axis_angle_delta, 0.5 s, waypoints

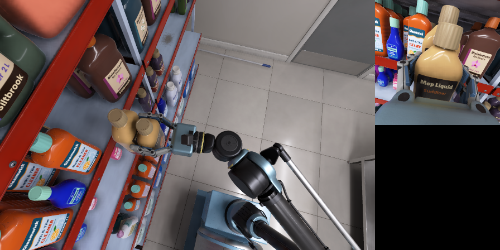R 418 528 1419, -11 99 1, 99 11 0, 83. Camera 290 351 1959, 33 9 -94, 27 -96 0

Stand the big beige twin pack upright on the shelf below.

position: -9.0 -0.3 -16.4; rotation: -0.02 0.10 -1.00 3.6; gripper: 6.0
